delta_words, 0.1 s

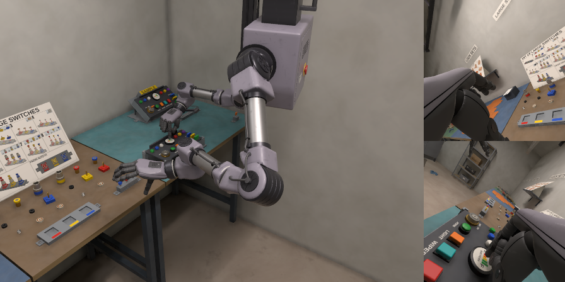R -199 899 1630, -20 94 -28, -54 -34 -77, 0, tips 21 44 81, 20 46 124, 5 43 75, -11 40 66, -27 37 60. L -259 754 1045, -64 77 1, 77 64 -1, 96, tips 15 12 123, 26 -105 124, 5 -106 125, -16 -106 122, -40 -102 103. Base. Camera 981, 1 49 87, 100 -1 0

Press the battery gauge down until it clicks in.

R near 1 tipaway 0t500500500i500501501m500500501r500499501l500500501 L right 0 tipaway 0 B500500500
